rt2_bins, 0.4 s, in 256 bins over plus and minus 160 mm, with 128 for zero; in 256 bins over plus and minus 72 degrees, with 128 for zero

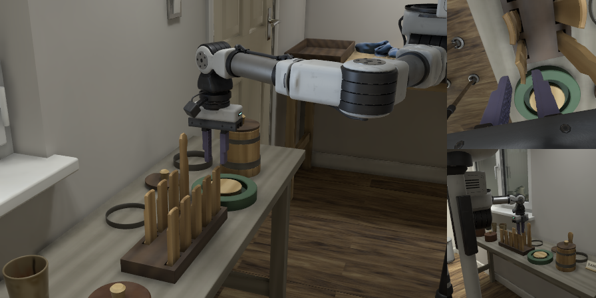R 662 207 168, 0 0 -100, 100 1 0, 26. Base. Camera 229 1261 613, 34 -87 -35, -93 -37 0

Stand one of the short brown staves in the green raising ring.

0 129 129 104 128 127 128 194 128 128 128
